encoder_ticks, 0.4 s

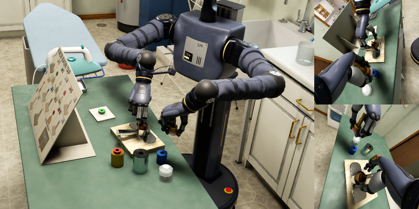R joints 82 4 -72 81 55 -77 39, 575 129 94, 0 0 -100, 82 57 0, 46, tips 15 16 124, 24 77 126, 6 78 125, -10 40 66, -21 39 60. L joints 98 51 -88 68 123 -80 -59, 601 296 135, 0 0 -100, -25 97 0, 22, tips 16 -27 124, 23 -64 125, 6 -64 125, -10 -43 56, -22 -42 51. Torso joints 629. Camera 1540 1027 919, -66 -57 -50, -68 73 6
2978,2089,1232,2969,2679,1172,2491,46,15,16,124,24,77,126,6,78,125,-10,40,66,-21,39,60,3161,2630,1044,2818,3450,1141,1373,22,16,-27,124,23,-64,125,6,-64,125,-10,-43,56,-22,-42,51,629

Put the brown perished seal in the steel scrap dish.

2966,2092,1227,2975,2668,1180,2494,46,15,16,124,24,76,126,6,77,125,-10,40,66,-21,39,60,3162,2630,1044,2819,3450,1142,1374,7,17,-38,121,22,-58,123,6,-58,123,-10,-43,56,-21,-42,51,629
